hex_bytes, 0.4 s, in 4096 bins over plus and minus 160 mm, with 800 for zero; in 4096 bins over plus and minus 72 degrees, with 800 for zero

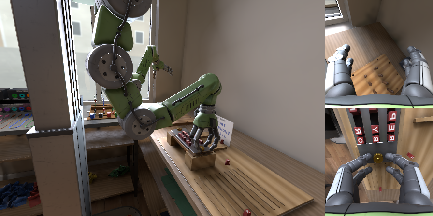R 189 319 564, 2 100 -5, 95 -1 30, 30, tips 19 -24 147, 18 22 147, -18 26 147, -18 -25 147. L 7 74 1281, 36 62 70, 93 -26 -25, 126, tips 18 74 147, 18 -74 147, -18 -74 147, -18 74 147. Base. Camera 425, 1 27 96, 100 -5 0

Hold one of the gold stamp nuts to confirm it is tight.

7DD7F47CE8047F6800ACB7FF7A48008008627FF80083C7FD8007BE7FD800800800800800800000800800800800800800800800800800800800800800800
